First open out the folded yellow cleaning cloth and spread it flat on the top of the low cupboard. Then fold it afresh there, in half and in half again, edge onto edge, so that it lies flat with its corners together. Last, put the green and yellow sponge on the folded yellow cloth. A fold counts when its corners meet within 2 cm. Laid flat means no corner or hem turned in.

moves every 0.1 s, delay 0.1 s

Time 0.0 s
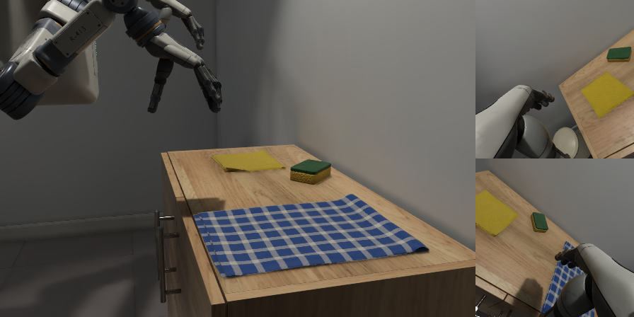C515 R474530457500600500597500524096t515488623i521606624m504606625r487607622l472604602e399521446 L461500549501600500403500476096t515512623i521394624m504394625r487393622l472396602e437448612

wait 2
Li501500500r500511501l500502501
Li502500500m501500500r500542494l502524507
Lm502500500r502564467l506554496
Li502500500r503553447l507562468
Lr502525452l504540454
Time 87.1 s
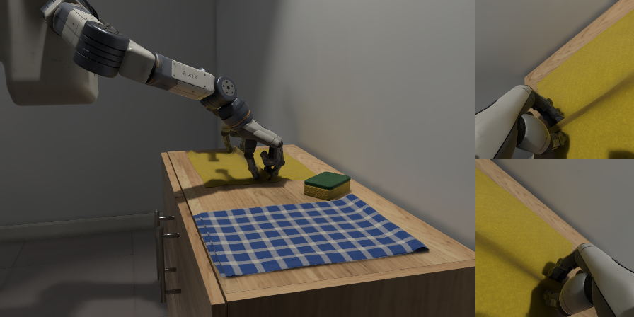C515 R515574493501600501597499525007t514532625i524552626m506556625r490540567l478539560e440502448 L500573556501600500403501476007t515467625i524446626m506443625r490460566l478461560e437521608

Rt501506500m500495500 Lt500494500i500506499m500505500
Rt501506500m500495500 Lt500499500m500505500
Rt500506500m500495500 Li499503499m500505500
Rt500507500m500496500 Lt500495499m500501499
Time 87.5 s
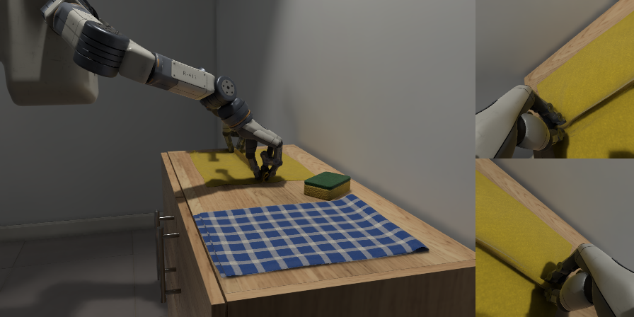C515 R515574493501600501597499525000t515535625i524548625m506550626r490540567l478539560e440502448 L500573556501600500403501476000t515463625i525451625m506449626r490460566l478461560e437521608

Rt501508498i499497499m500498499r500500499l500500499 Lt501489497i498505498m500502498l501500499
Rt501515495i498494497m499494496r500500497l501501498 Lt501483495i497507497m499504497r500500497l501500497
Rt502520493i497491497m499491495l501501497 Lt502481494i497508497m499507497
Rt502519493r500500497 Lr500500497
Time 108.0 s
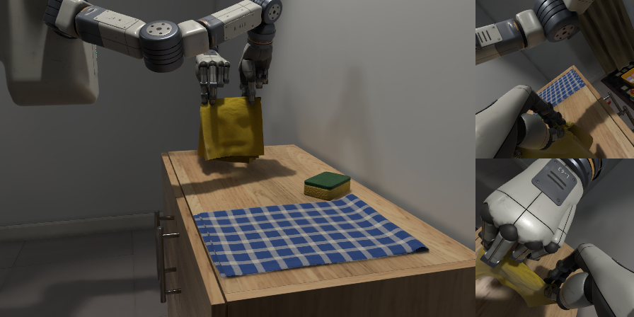C515 R508534520506598478476522595000t515537625i524550625m506551625r490542556l478542551e463501472 L483533513509592463477538589000t514461625i524450626m506448626r489457556l478459551e445502612

R498502505490500498500 L499502505485500496500
R499501505491500498500 L498502505486500496500
R500501503495500498500i497491497 L499502503491500498500
L500501501
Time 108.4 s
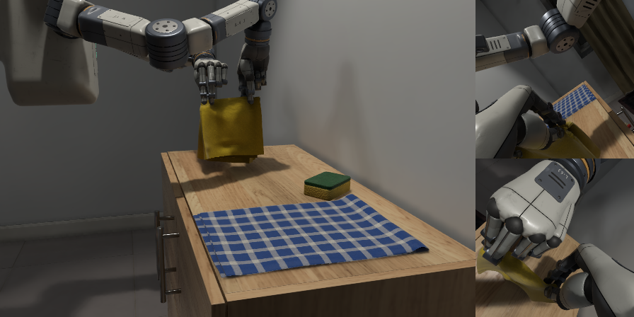C515 R507534522509594467477534591000t515537625i524550625m506551625r490542556l478542551e465500475 L483533514514583446480556580000t514461625i524450626m506448626r489457556l478459551e439513617

hold
hold
hold
hold
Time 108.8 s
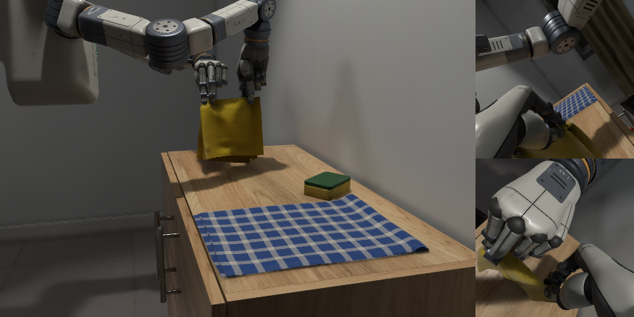C515 R507534521509594467477534591000t515537625i523549625m506550625r490542556l478542551e465500475 L483533514514583446479556580000t514461625i524450626m506448626r489457556l478459551e439513617

hold
hold
hold
hold
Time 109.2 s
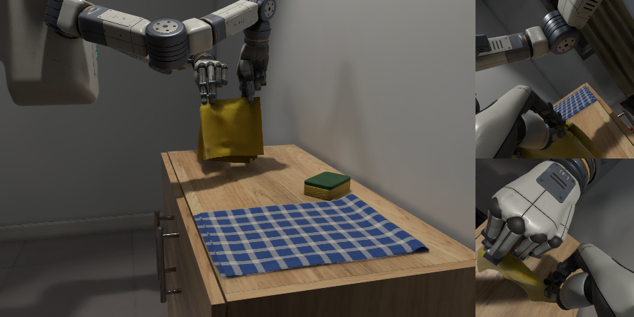C515 R507534521509594467477534591000t515537625i523549625m506550625r490542556l478542551e465500475 L483533514514583446479556580000t514461625i524450626m506448626r489457556l478459551e439513617

hold
hold
hold
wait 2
R502503490 L502504490
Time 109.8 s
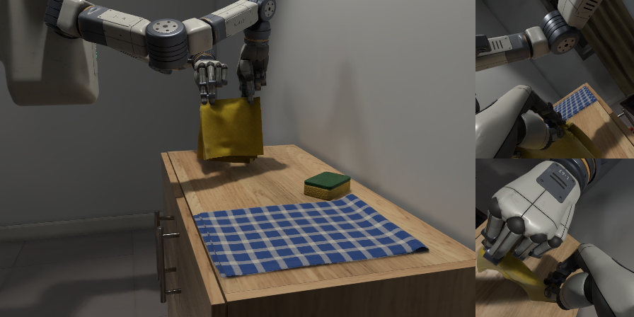C515 R507534521509594467477534591000t515537625i523549625m506550625r490542556l478542551e465500475 L483533514514583446480556580000t514461625i524450626m506448626r489457556l478459551e439513617

R504508482 L504508482
R503514489 L503514489
R500516504 L500516504
R495513521 L495513521
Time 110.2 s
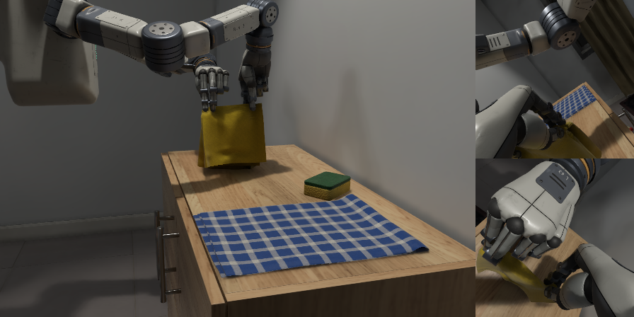C515 R508538517509594467477534591000t515537625i523549625m506550625r490542556l478542551e463501472 L484538510513583446480556581000t514461625i524450626m506448626r489457556l478459551e440514613

R492509533501500501500 L491509533e485504528
R491506539503500501500 L489507539502500501500
R490506540506500501500 L489506540505500501500
R490510539509500502500 L489509539508501502500
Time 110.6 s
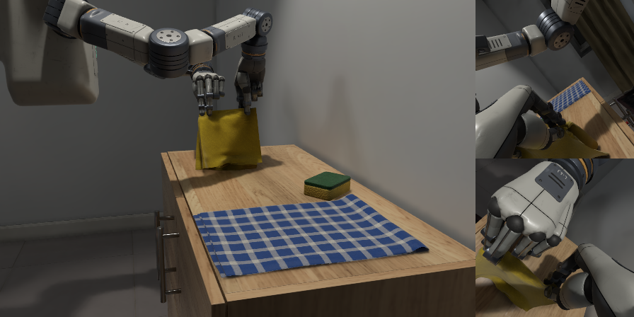C515 R505542532508595470477531592000t515537625i523550625m506550625r490542556l478542551e465504478 L481542524513584447479554581000t514461625i524450626m506448626r489457556l478459551e433517623

R491514537511500503500 L490514537509501503500
R493520533513500503500 L491520533510500503500
R493527529514500503500 L492526530511500503500
R494531525514500503500 L493530525511501503500e494495509
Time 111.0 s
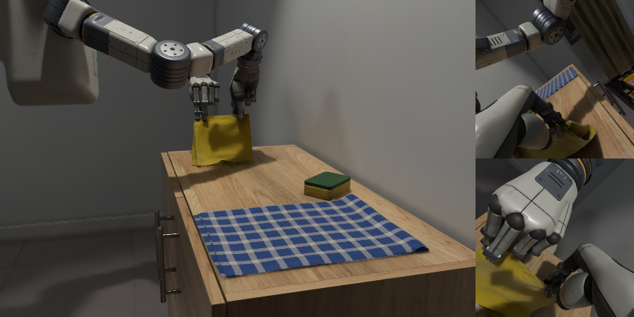C515 R500552549503599489476511596000t515537625i523550626m506550625r490542556l478542551e464513485 L476551542510592462477540589000t514461625i524450626m506448626r489457556l478459551e426514635

R496532521514500503500 L494532521511500503500
R497533516513500503500 L495532517511500503500
R497531513512500503500 L496531513510500503500
R498526509511500502500 L497527509508500503500
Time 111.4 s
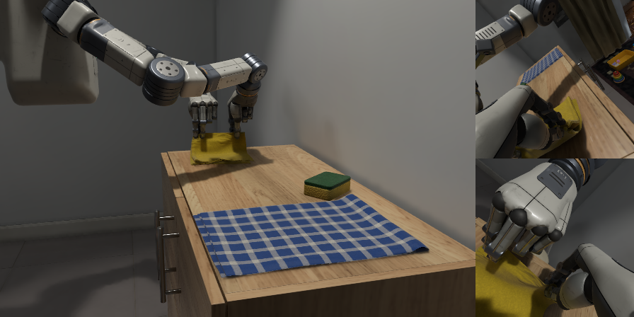C515 R498566558497600509476491597000t515537625i523550626m506550625r490542556l478542551e459522488 L474565551506597477476524594000t514461625i524450626m506448626r489457556l478459551e425514636

R499521505508500501500 L498521506507500502500
R500512503505500501500 L498512502
hold
hold
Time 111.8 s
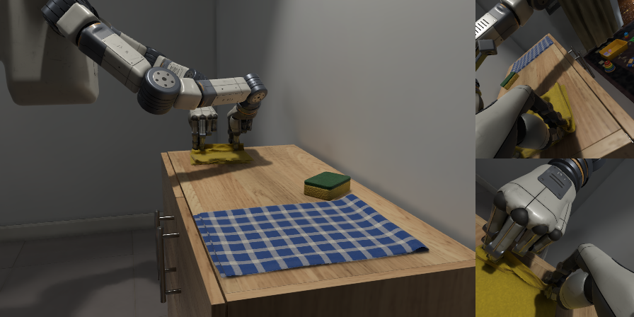C515 R498571560495598517476482595000t515537625i523550626m506550625r490542556l478542551e457525489 L473570553504598483476518595000t514461625i524450626m506448626r489457556l478459551e425514635

hold
R501500498506500501500 L499500500495500499500
R501500496512500502500 L499500501490500498500
R502501496514500503500 L499500501488500497500
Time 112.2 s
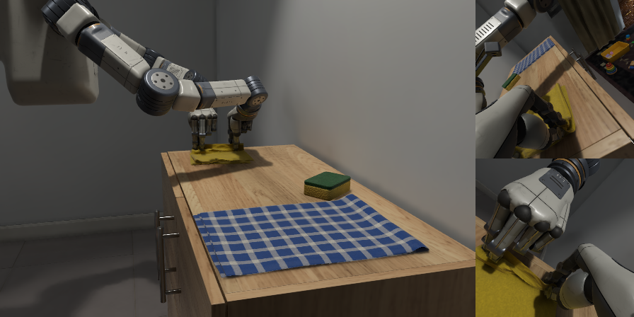C515 R497571560494597523477476594000t515537625i523550626m506550625r490542556l478542551e456526488 L473570553505597478476523594000t514461625i524450626m506448626r489457556l478459551e424515635

R502501496515499504500 L499500501487500497500
R502500496515499504500 L499501502487500497500
R501500497514500503500 L499501502488500497500
R501500498509500502500 L499500501492500498500
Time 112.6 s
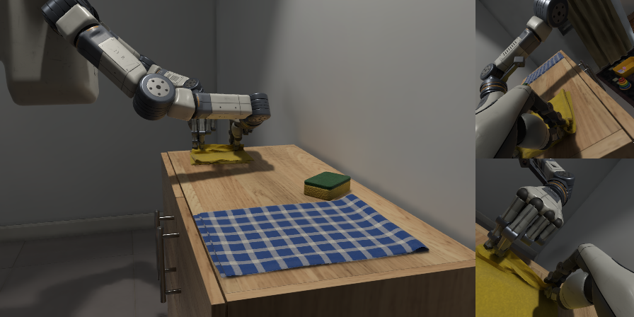C515 R498571559489589544478455586000t515537625i523550626m506551625r490542556l478542551e454528489 L473571553510592461478540589000t514461625i524450626m506448626r489457556l478459551e417522637

hold
hold
R500498501495500499500e503496494
R500496503490500497500t501509496i500499499m500501498r500500502l500499501
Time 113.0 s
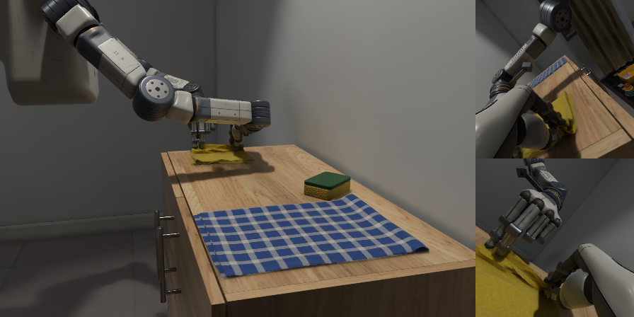C515 R498571559488588546479452585000t515537625i523550626m506551625r490542556l478542551e454529489 L473571553511590457478544587000t514461625i524450626m506448626r489457556l478459551e414524636

R500495503488500497500t500494499i501514501m501514500r500499503l501498505
R500495503487500497500t500483499i500523500m500523500r500498508l501497506
R500496502487500497500t499480500i500524499m500523501r500499505l501498507
R499495502489500497500m500513500
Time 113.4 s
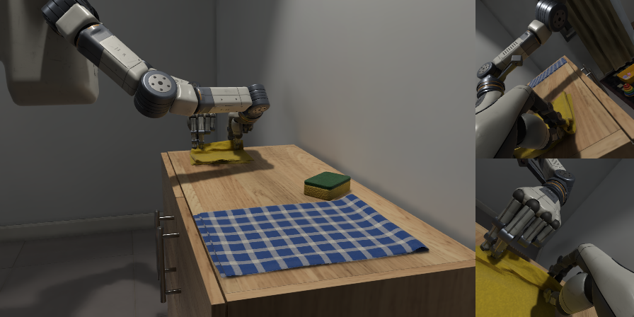C515 R498570560493595529477470593030t515525624i524569626m506571625r490541562l479539557e456526487 L473571553510590457478544587000t514461625i524450626m506448626r489457556l478459551e414524636

R499488502493500499500t500494500i500506499r500500502l500500502
R500481500r500499503l500500501
R503481493
R507486485
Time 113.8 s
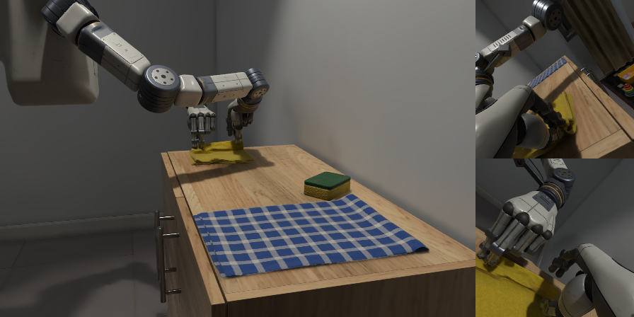C515 R498563559494597523477476594041t515519624i524575625m507575625r490540565l479539559e458523485 L473570553511590457478544587000t514461625i524450626m506448626r489457556l478459551e414524636

R513495477
R516504471
R517507469
R516509471
